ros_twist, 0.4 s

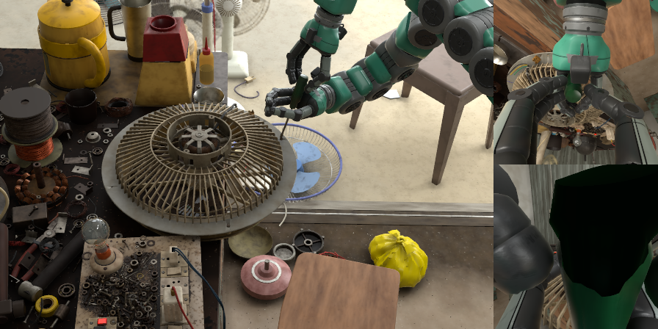R 794 -9 183, 48 84 25, 86 -50 3, 0, tips 0 -5 144, 12 10 146, -12 3 146. L 753 -89 215, 20 25 -95, -87 50 -5, 22, tips 0 20 146, 12 -19 147, -12 -19 147. Camera 435 1195 1163, 24 -70 -67, -94 -35 3

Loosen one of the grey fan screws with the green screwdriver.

right_twist: {linear: {x: 0.000, y: 0.000, z: 0.000}, angular: {x: 0.00, y: 0.00, z: 0.00}}
right_gripper: {position: 0.000}
right_thumb: {thumb_x: 0.000, thumb_y: 0.000, thumb_z: 0.000}
right_index: {index_x: 0.000, index_y: 0.000, index_z: 0.000}
right_middle: {middle_x: 0.000, middle_y: 0.000, middle_z: 0.000}
left_twist: {linear: {x: 0.000, y: 0.000, z: 0.000}, angular: {x: 0.00, y: 0.00, z: 0.00}}
left_gripper: {position: 0.002}
left_thumb: {thumb_x: 0.000, thumb_y: -0.015, thumb_z: -0.004}
left_index: {index_x: 0.000, index_y: 0.011, index_z: -0.003}
left_middle: {middle_x: 0.000, middle_y: 0.018, middle_z: -0.003}
